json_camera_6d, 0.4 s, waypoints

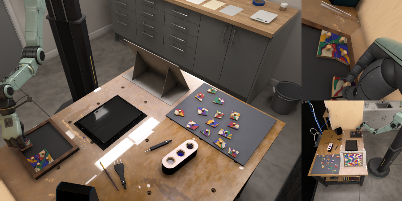R -617 207 1185, 0 72 69, 29 66 -69, 2, tips 19 38 148, 22 66 150, 8 52 87, -13 48 77. Base. Camera 1027, 0 -72 -69
{"arm": {"position": [-0.617, 0.207, 1.185], "rotation": [0.958, -0.195, 0.210, 0.287, 0.663, -0.692], "gripper": 0.002, "thumb": [0.019, 0.038, 0.148], "index": [0.022, 0.066, 0.150], "middle": [0.008, 0.052, 0.087], "ring": [-0.013, 0.048, 0.077]}, "base": [0.000, 0.000, 0.000]}

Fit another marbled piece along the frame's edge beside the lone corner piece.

{"arm": {"position": [-0.618, 0.216, 1.193], "rotation": [0.959, -0.194, 0.209, 0.285, 0.664, -0.692], "gripper": 0.000, "thumb": [0.020, 0.040, 0.148], "index": [0.022, 0.064, 0.149], "middle": [0.008, 0.052, 0.087], "ring": [-0.013, 0.048, 0.077]}, "base": [0.000, 0.000, 0.000]}
